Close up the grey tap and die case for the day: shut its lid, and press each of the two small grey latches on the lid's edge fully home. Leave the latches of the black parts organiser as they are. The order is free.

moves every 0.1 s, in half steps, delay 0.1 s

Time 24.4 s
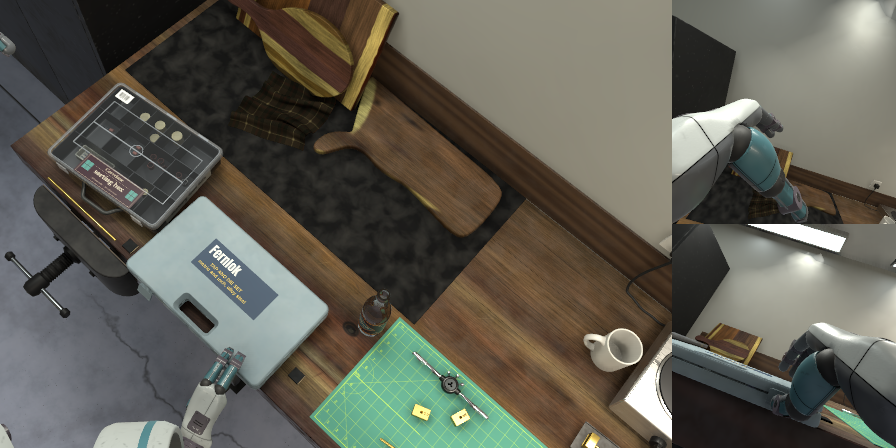C566 R466855324533550580537415538044t521525653i530589654m506589654e542830225 L401693419583554488469527409119t521514652i530370654m506370654e289758352

R484500487t500503500
R464500482
R443500498t500501500
R429500523
R421502549e423576524
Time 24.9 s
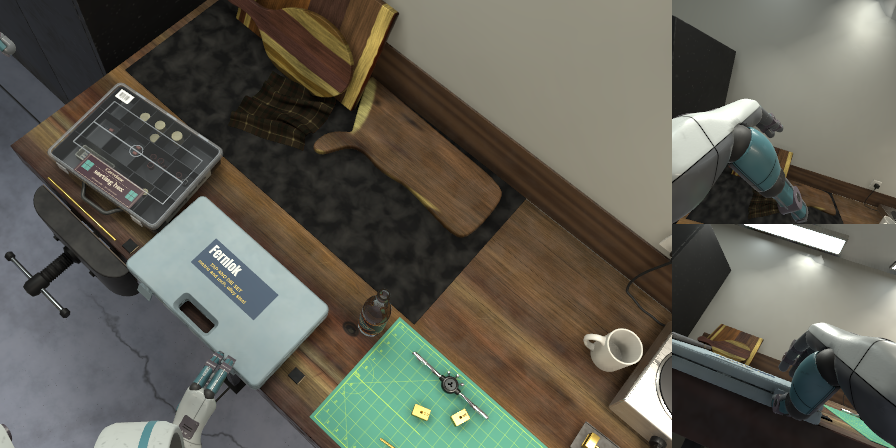C566 R459855322533550580537415538042t521527653i530589654m506589654e536836222 L401693419583554488469527409119t521514652i530370654m506370654e289758352

R417502565e417578539
R417500576e413574545
R420500577e413568550
R419500575e412560554
R419500575e413552556
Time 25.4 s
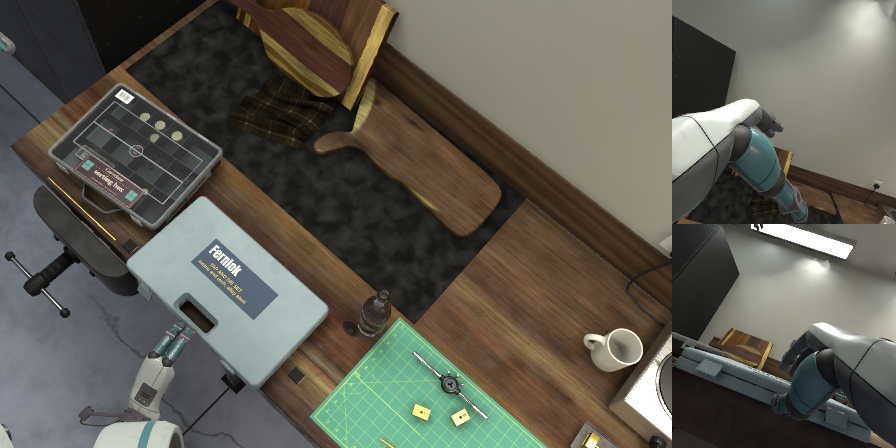C566 R437855339534550580537415538042t521527653i530589654m506589654e512856232 L401693419583554488469527409119t521514652i530370654m506370654e289758352

R420498577e415544560
R426502577e421536559
R445502571e441526555
R468500563
R495500545
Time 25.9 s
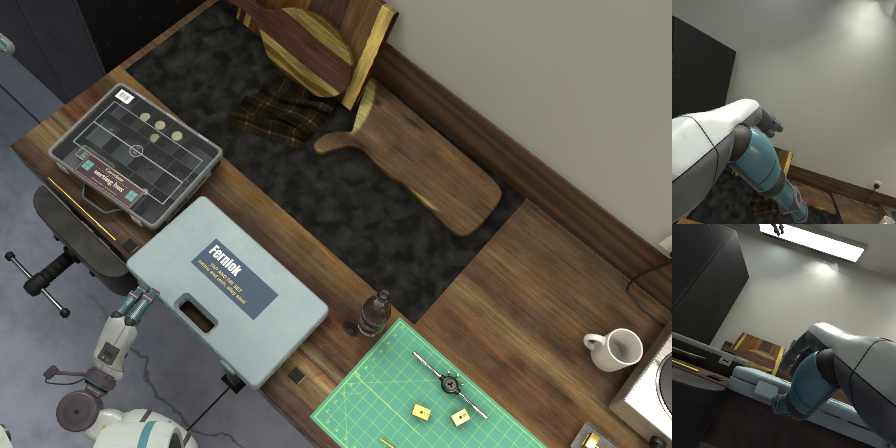C566 R417855359534550580537415538042t521527653i530589654m506589654e489868248 L401693419583554488469527409119t521514652i530370654m506370654e289758352

R516498532
R522500521
R517500515
hold
R503500503t498499500i500502500m500503500
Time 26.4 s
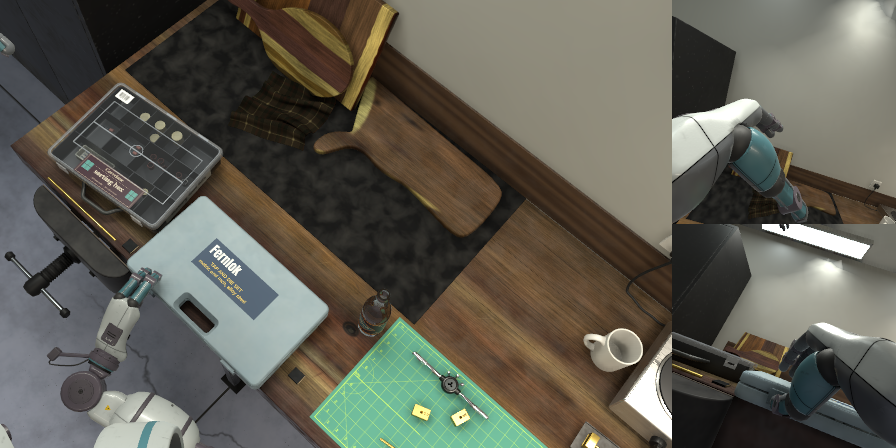C566 R419855367533551580537415538044t523525653i530589654m506589654e489868252 L401693419583554488469527409119t521514652i530370654m506370654e289758352

R495490489t498496500i500506500m500506500
R489478474t498499500i500502500m500502500
R491470454502500499500t499496500i500503500m500503500
R502464438503500497500t500499500m500501500e518494471
R522458428505500496500t500496500i500505500m500505500e539486464
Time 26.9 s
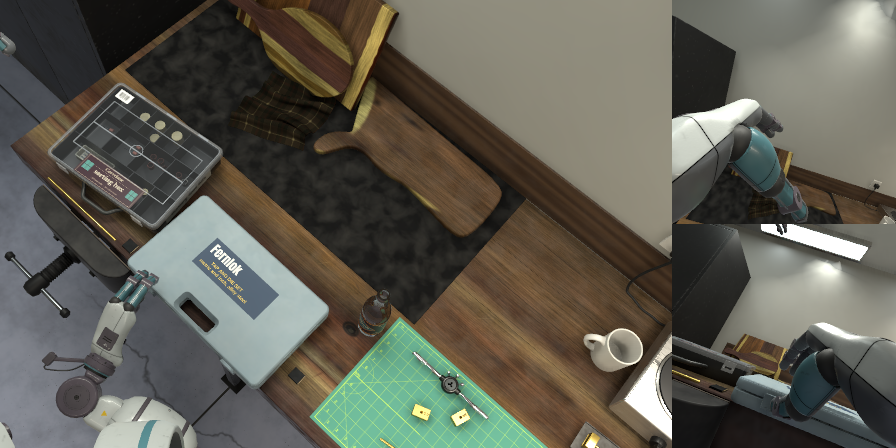C566 R418851362533550580537415538051t521522653i530593655m506593655e488868249 L401693419583554488469527409119t521514652i530370654m506370654e289758352

R542454424t501493500i500507500m500507500e552478454
R550462423t501490500i500509500m500510500e558474447
R550470429501500497500t500489500i500510500m500510500
R541480444
R530488463t500496500
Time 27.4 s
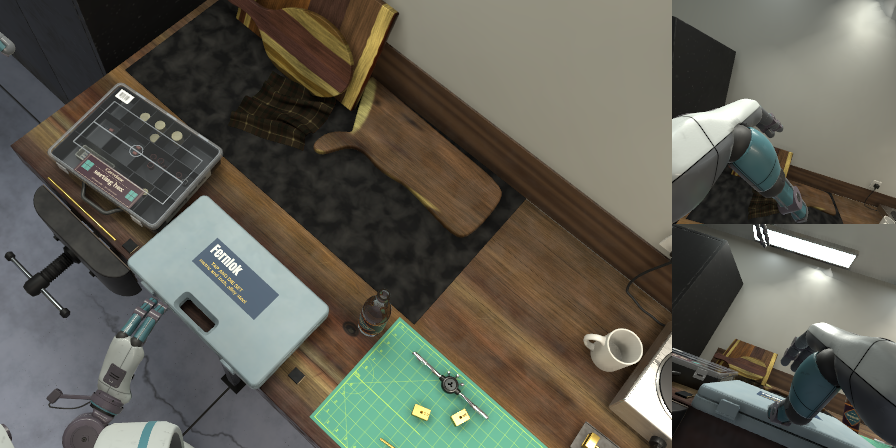C566 R427840342533548581535414537073t521512653i530604655m505605655e502862237 L401693419583554488469527409119t521514652i530370654m506370654e289758352

R516496482
hold
hold
hold
hold
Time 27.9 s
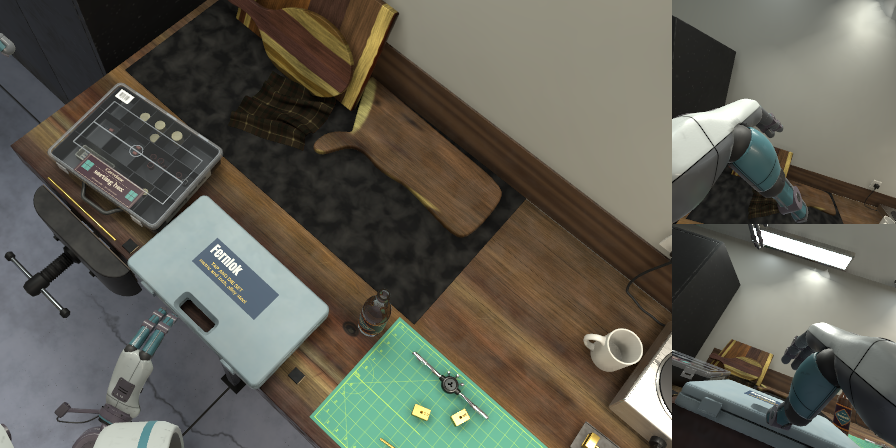C566 R432839337534548581534413536080t521508653i530608655m505608655e507859233 L401693419583554488469527409119t521514652i530370654m506370654e289758352

hold
hold
hold
hold
hold
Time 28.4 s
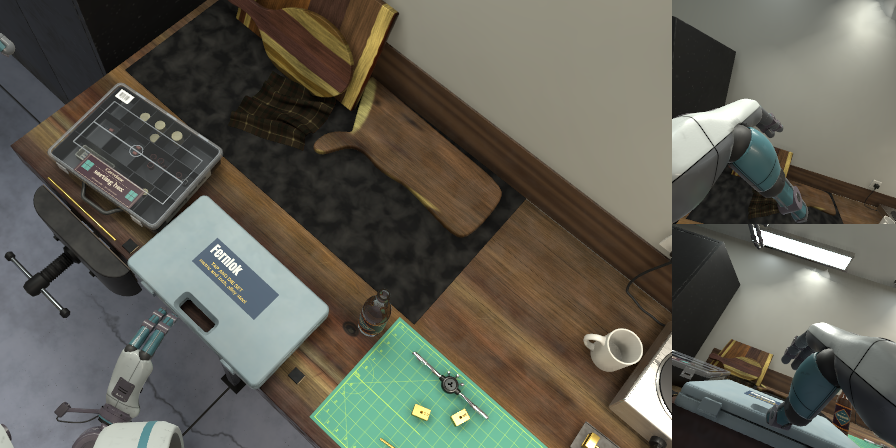C566 R432839337534547581534413536080t521508653i530608655m505608655e507859233 L401693419583554488469527409119t521514652i530370654m506370654e289758352

hold
hold
hold
hold
hold
